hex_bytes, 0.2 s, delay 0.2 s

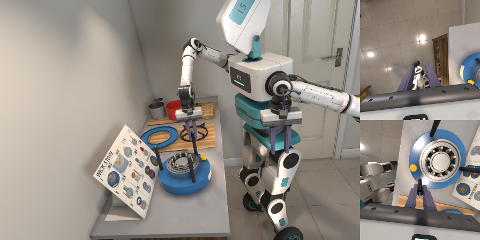R -48 659 1057, 0 100 0, -100 0 2, 17. L 280 572 744, 0 100 0, -99 0 11, 37. Base. Camera 829, -8 45 89, 98 18 0

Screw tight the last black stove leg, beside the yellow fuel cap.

7FE7F7800800805809BFF800800800800800800B65800800800
